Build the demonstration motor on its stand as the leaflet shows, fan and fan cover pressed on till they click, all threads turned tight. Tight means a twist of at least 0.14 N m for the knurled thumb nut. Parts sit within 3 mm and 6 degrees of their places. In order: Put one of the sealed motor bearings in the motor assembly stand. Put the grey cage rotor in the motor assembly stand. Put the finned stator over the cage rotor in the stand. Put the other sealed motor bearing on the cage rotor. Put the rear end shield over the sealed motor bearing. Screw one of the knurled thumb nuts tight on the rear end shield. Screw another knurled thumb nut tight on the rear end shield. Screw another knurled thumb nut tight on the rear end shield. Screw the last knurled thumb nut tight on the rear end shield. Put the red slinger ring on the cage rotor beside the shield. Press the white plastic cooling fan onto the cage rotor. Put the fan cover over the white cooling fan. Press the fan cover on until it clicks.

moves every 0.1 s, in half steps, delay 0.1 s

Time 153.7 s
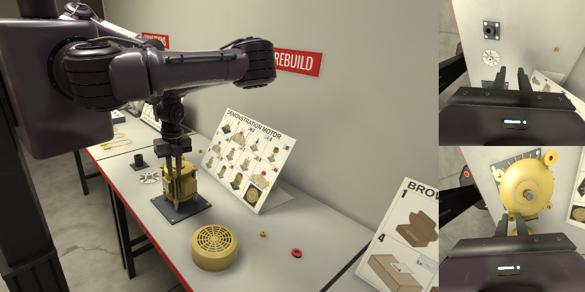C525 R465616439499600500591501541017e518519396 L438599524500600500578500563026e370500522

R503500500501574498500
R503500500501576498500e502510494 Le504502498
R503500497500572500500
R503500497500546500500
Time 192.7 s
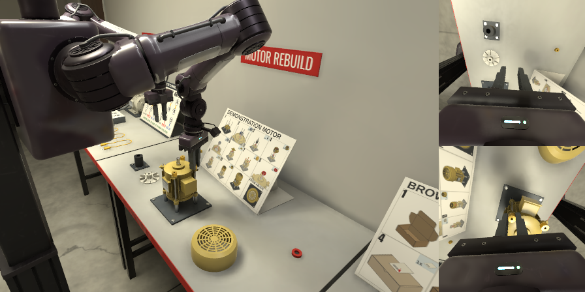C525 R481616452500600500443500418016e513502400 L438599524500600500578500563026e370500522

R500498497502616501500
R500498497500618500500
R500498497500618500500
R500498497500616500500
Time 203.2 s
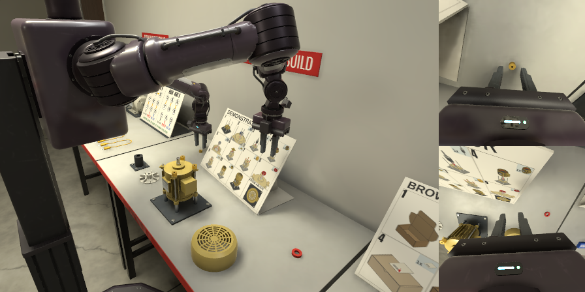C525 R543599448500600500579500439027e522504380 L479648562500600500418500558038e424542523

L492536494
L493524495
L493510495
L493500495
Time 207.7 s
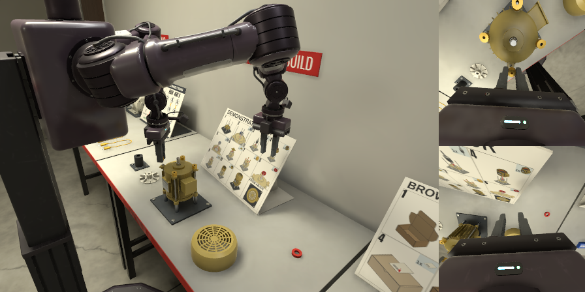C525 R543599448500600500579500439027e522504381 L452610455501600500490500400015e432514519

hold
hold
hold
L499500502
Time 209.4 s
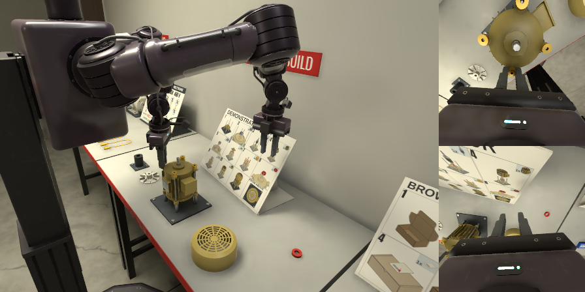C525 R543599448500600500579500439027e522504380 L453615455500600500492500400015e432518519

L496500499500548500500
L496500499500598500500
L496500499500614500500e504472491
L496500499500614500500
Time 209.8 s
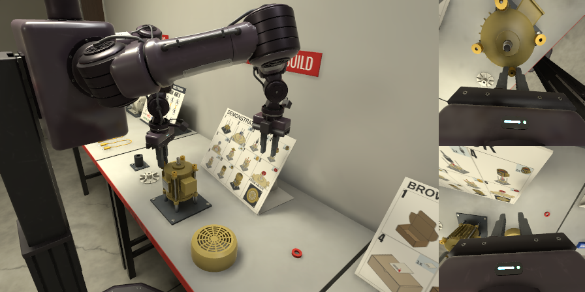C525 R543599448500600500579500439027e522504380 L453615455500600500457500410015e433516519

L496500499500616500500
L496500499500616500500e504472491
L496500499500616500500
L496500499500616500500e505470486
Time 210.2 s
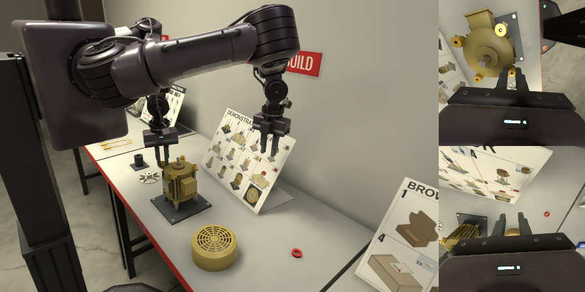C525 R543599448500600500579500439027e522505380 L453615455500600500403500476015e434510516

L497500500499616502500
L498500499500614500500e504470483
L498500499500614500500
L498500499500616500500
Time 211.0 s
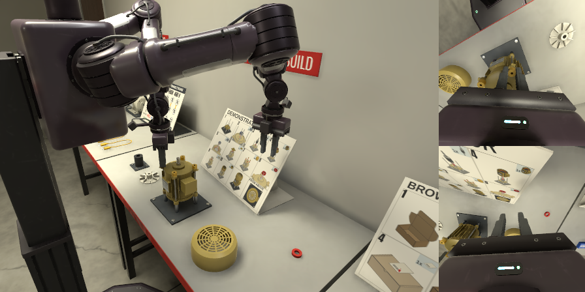C525 R543599448500600500579500439027e522504380 L453615455500600500496500600015e436496507

L497500498498614499500e501470474
L497500498497614500500
L497500498500616500500
L497500498500616500500
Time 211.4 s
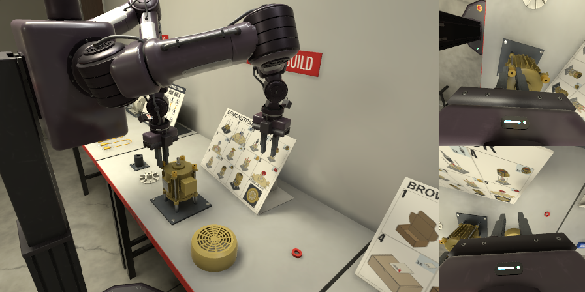C525 R543599448500600500579500439027e522504380 L453616455500600500575500567015e437489501

L497500498499616502500e501472467
L495500497499614502500e501484481
L495500497500616500500e500494493
L495498497497616500500e500500500
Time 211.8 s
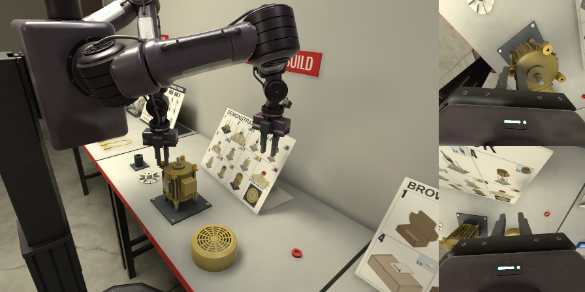C525 R543599448500600500579500439027e522505380 L453616455500600501596500474015e437484495

L494498498499614502500e500498500
L494500498500606500510
L494498498500566500500
L494498498499524502500
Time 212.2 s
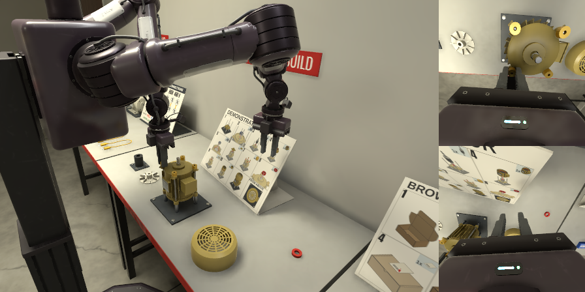C525 R543599448500600500579500439027e522504380 L453616455500600500552500415015e437483493

hold
L499500502500490500500
L500500503501448498500
L499498502501406498500
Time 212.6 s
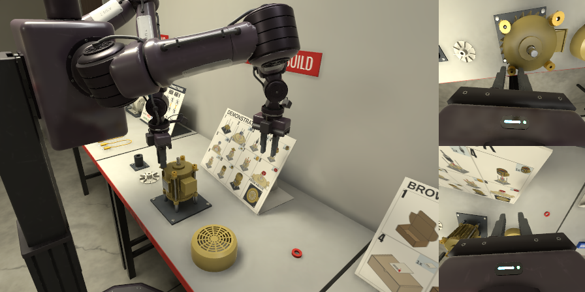C525 R543599448500600501579500439027e522504380 L452616455499600500545500411025e437482493

L497498500500388500500
L497498500500386500500
L497498500500384500500e498526528
L498498499500384500500
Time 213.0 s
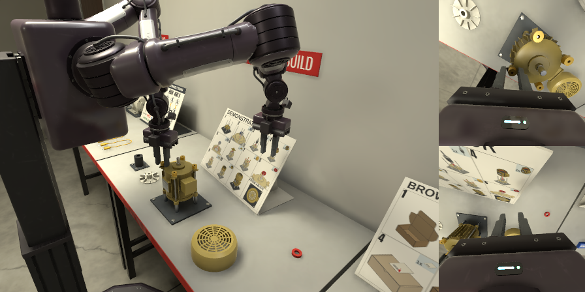C525 R543599448500600500579500439027e522504381 L453615455500600500595500470025e437488500

L498498499500386500500
L497498500500386500500
L496500502502384501500
L497500500502384501500e498528520
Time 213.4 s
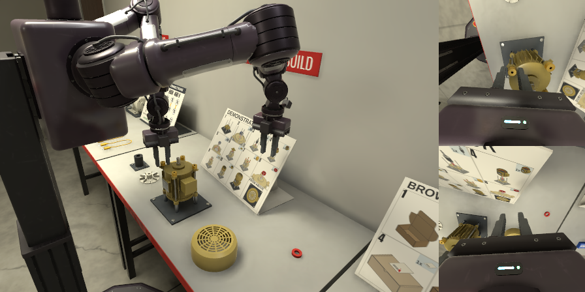C525 R543599448500600501579500439027e522504380 L453615455500600499584501554025e436494507

L498500499501386498500
L498500499501386498500
L496498499500384500500
L497498500500384500500e495526518
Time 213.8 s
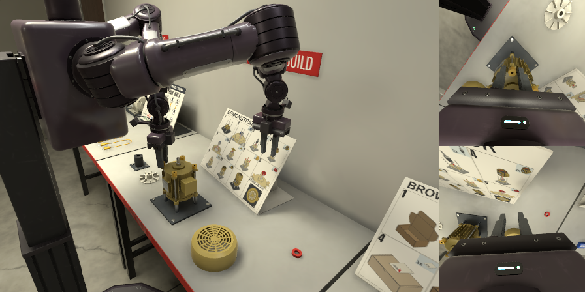C525 R543599448500600501579500439027e522505380 L453615455500600500511500599025e435501512

L497500500500384500500
L497500500502386501500
L497500500502386501500
L497498500501384498500e495526511
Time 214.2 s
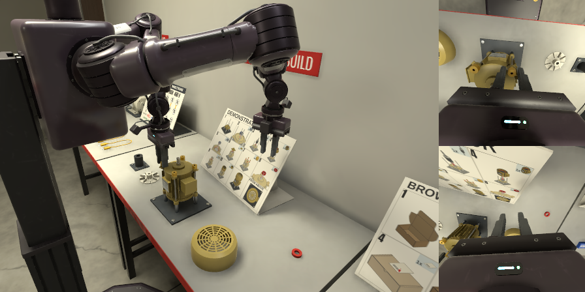C525 R543599448500600500579500439027e522504381 L453615455499600500430500571025e434508516

L496498499501384498500
L496500499500384500500
L497500500500384500500e494524513
L498498499500386500500
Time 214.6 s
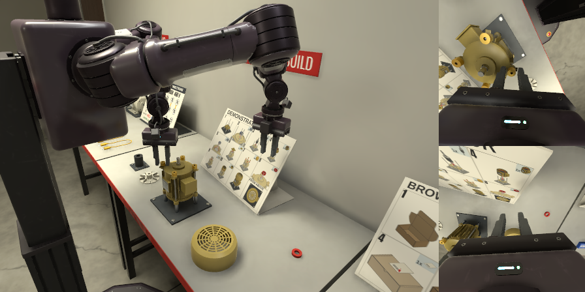C525 R543599448500600500579500439027e522504380 L453615455500600500400500490025e433514518

L498500499500386500500e497514505
L497500500500384500500e500498497
L497498500500384500500
L496498499500394500500e494518508
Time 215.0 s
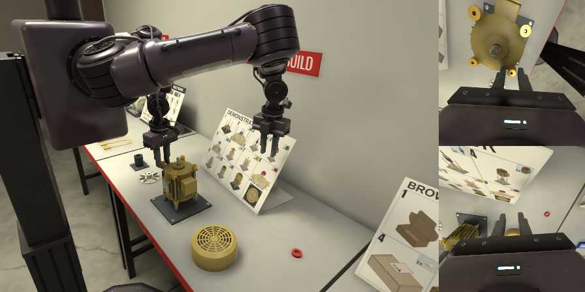C525 R543599448500600501579500439027e522505380 L453615455500600500454500411025e432518519

L497500500500434500500
L497500500
hold
L497498500500500500500
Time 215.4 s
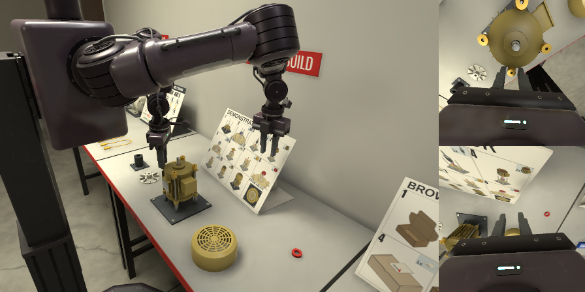C525 R543599448500600500579500439027e522504380 L453615455500600500493500400025e432519520

hold
L496500499500500500474
L496500499
hold
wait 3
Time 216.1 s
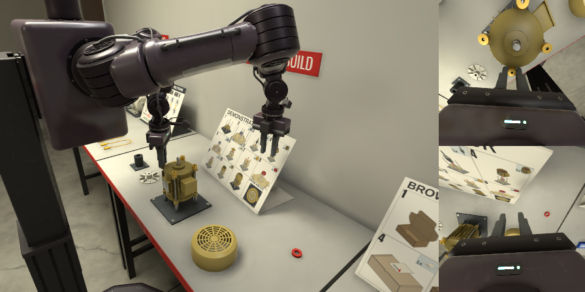C525 R543599448500600500579500439027e522504380 L453615455500600500493500400017e432519520

L498498499500508500500
L498498499500550500500
L498498499498592499500e502476494
L498498499498610499500
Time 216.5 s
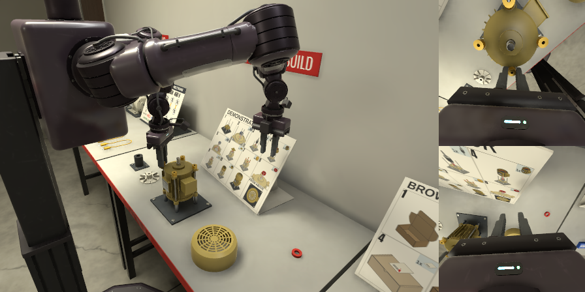C525 R543599448500600500579500439027e522504380 L453615455500600500467500406016e432519519

L497498498500616500500
L497498498500616500500e505472489
L497498498500614500500
L497498498500616500500
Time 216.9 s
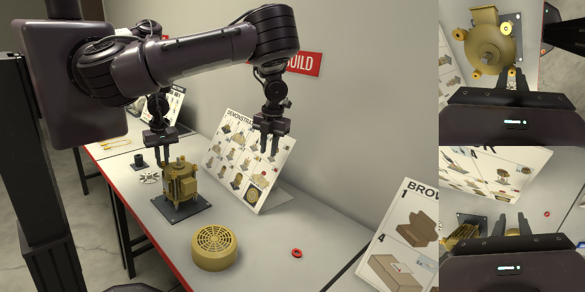C525 R543599448500600500579500439027e522504380 L453615456500600500406500465016e434512517

L497498498499616502500e502470490
L497498498499616502500
L497500498498614499500e502470487
L497500498498614499500
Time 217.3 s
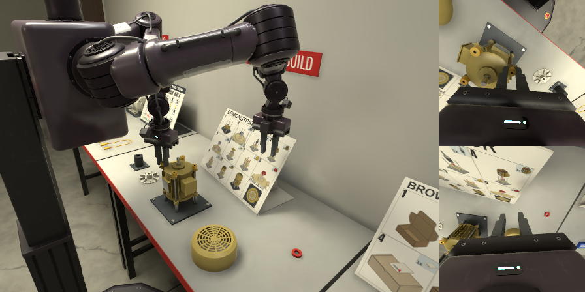C525 R543599448500600500579500439027e522505380 L453615455500600500414500551016e435506514

L497500498500616500500
L497500498500616500500e505468479
L497500498500616500500
L496500499500616500500
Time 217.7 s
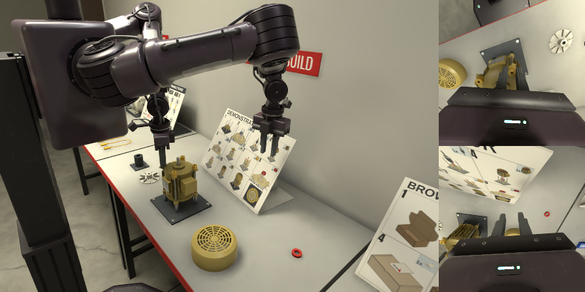C525 R543599448500600500579500439027e522504380 L453615455500600500485500599016e436499510

L496500499499616502500
L496500499499616502500e502470477
L496500499498614499500
L496500499498614499500
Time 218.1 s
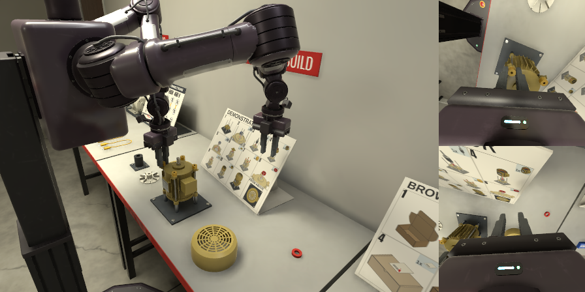C525 R543599448500600500579500439027e522505380 L453615455500600500575500566016e437491503

L496500499500616500500e503470468
L496500499500616500500
L496500499500614500500
L496500499500614500500e501484478
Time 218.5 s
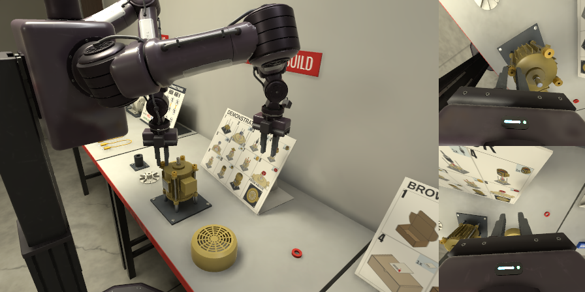C525 R543599448500600500579500439027e522504380 L453615455500600500600500495016e437486498

L496500499500616500500e501496491
L497500500500616500500
L497500500499606502510
L497500500500566500500
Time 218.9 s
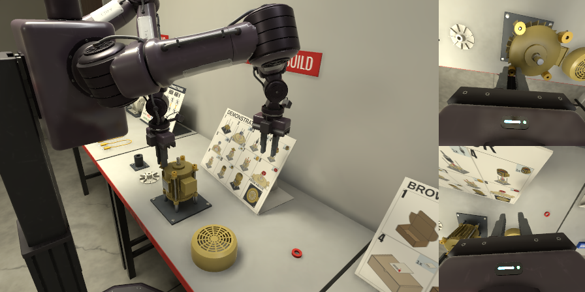C525 R543599448500600500579500439027e522504381 L453615455500600500560500420016e437483493

hold
L498500499500504500500
hold
hold
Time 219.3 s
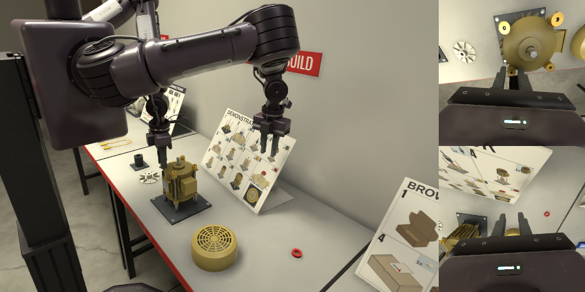C525 R543599448500600500579500439027e522504381 L453616455500600500543500410026e437481491

L497498500500490500500
L497498500500450500500
L497498500500408500500
L497500500500388500500e499524533
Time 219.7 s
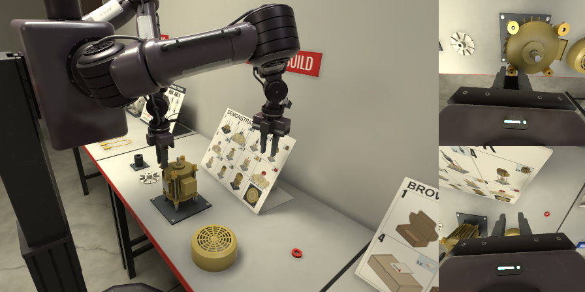C525 R543599448500600501579500439027e522504381 L453615455499600500573500432026e437484495

L497500500501384498500
L497498500501384498500
L497500500500386500500
L497500500500386500500
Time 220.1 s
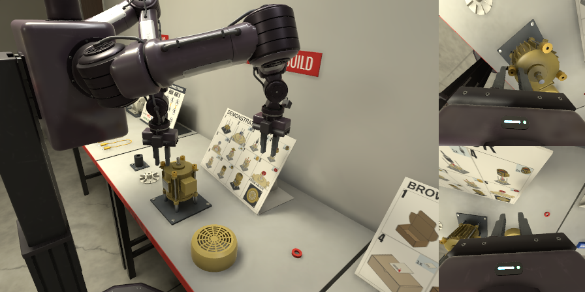C525 R543599448500600500579500439027e522505381 L453615455500600500600500503026e437488500

L497500500500384500500e499528526
L497500498500384500500
L497498498500386500500
L497498500502386501500
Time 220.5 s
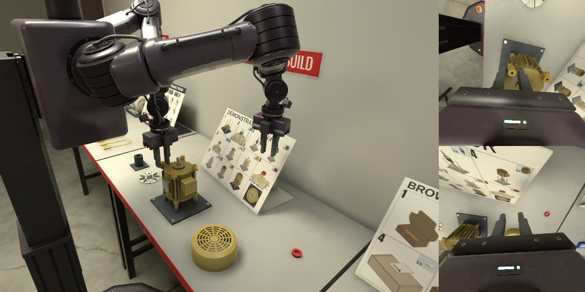C525 R543599448500600500579500439027e522504381 L453616455500600499561501579026e436495507

L497500500502384501500e496528524
L497500500501384498500
L497498500501384498500
L496500499500386500500e495528518
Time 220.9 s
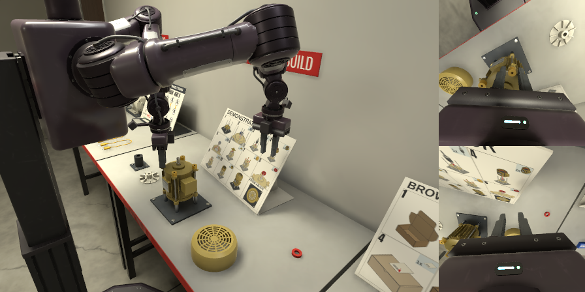C525 R543599448500600500579500439027e522504381 L453615455500600500478500597026e435502512

L498500499500386500500
L498500499500384500500
L497498500500384500500e494528513
L496498502502384501500
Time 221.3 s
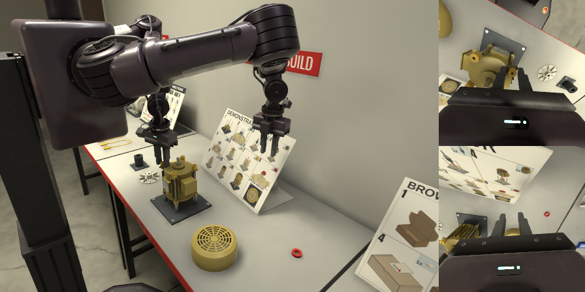C525 R543599448500600501579500439027e522504380 L453616455500600499410500544026e434509516

L496500499502386501500
L497500498500386500500
L497500500500384500500e493526510
L497498500500384500500
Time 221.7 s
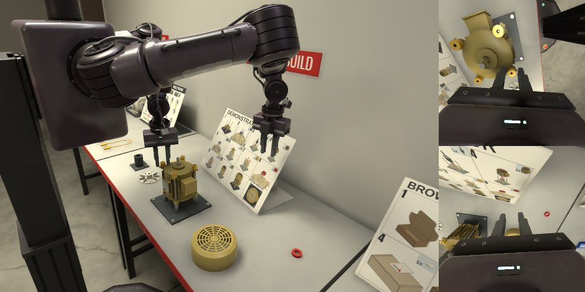C525 R543599448500600501579500439027e522505380 L453615455500600500409500459026e433515518

L497498500500384500500e497506505
L496500499500384500500e500492500
L497500500500394500500
L498500499500434500500
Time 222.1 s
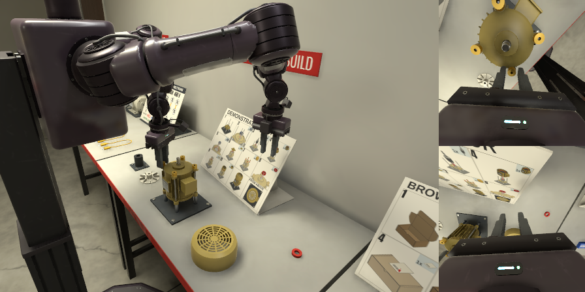C525 R543599448500600500579500439027e522504381 L453616455500600500474500404026e433517519

hold
hold
L496498499500500500500
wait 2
L497500500500500500474
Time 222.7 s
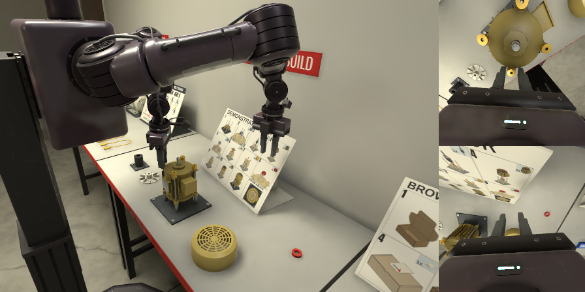C525 R543599448500600500579500439027e522504381 L453615455500600500493500400026e432518519

hold
hold
hold
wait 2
L497498498500508500500
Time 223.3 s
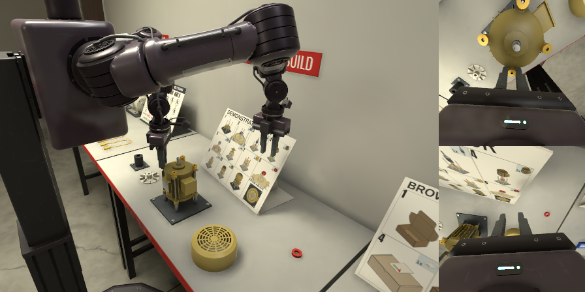C525 R543599448500600500579500439027e522504381 L453616455500600500493500400016e432518519

L497498498500550500500
L497498498498594499500e502476494
L497498498498612499500
L497498498500616500500
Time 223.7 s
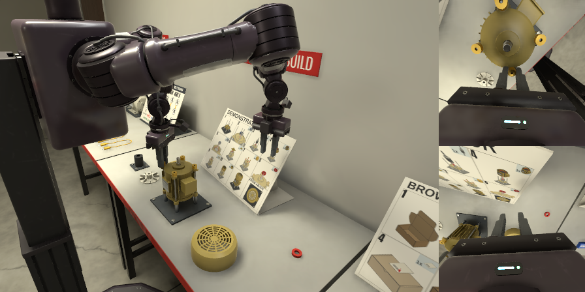C525 R543599448500600500579500439027e522504380 L453616455500600500457500410016e433516518

L497498498500616500500e505472489
L497498498498614499500
L497500498498614499500e502470490
L497500498500616500500
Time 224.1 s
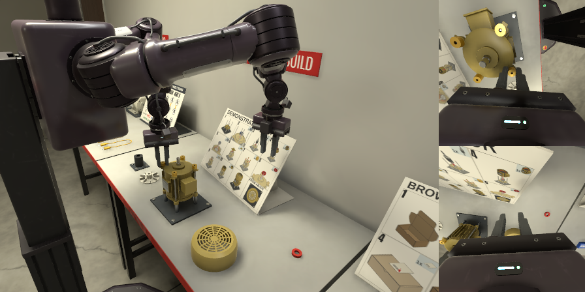C525 R543599448500600500579500439027e522505380 L453616455500600500403500476016e434510516

L497500498500616500500
L497500498498616499500e501472488
L497500498497616500500
L497500498500614500500
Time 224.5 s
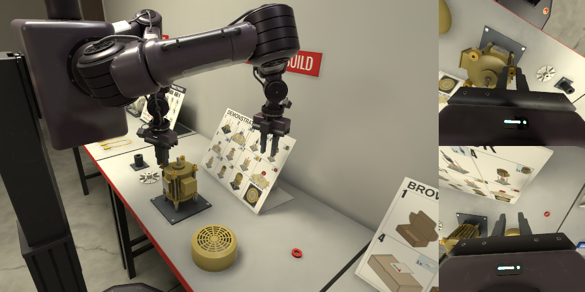C525 R543599448500600500579500439027e522504380 L453616455500600500420500560016e435503513

L497500498500614500500e505470479
L497500498500616500500
L497500498500616500500e503470478
L497500498498614499500
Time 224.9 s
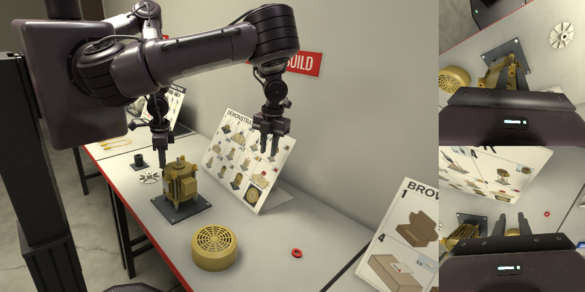C525 R543599448500600500579500439027e522504380 L453616455500600500496500600016e436497508

L497500498500616500500e503470475
L497500498500616500500
L497500498499614502500e502470470
L497500498499614502500
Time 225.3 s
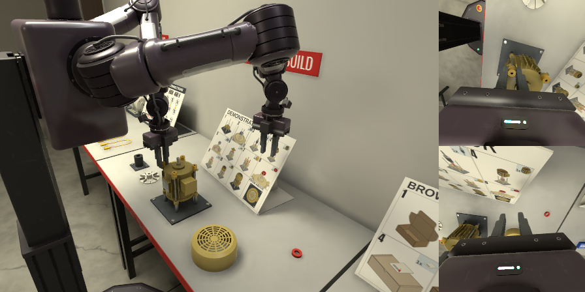C525 R543599448500600500579500439027e522504380 L453616455500600500575500566016e437490502

L497500498498616499500
L497500498498616499500
L497500498500616500500e501492488
L497500498500616500500e501504506
